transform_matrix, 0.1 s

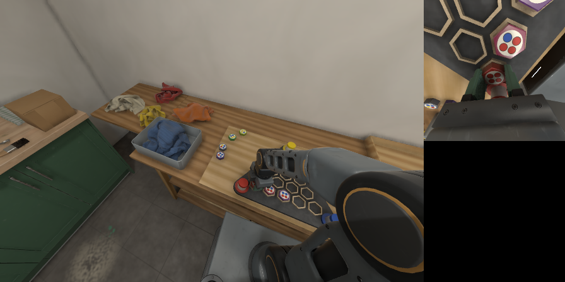R 322 108 52, 0 0 -100, -89 -46 0, 38. Base. Camera 12 194 635, 60 23 -76, 36 -93 0
matrix: 0.462 -0.887 -0.005 0.322 -0.887 -0.462 -0.001 0.108 -0.001 0.005 -1.000 0.052; gripper: 0.038
base: 0.000 0.000 0.000

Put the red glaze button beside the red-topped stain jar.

matrix: 0.461 -0.887 -0.005 0.322 -0.887 -0.461 -0.001 0.107 -0.001 0.005 -1.000 0.048; gripper: 0.032
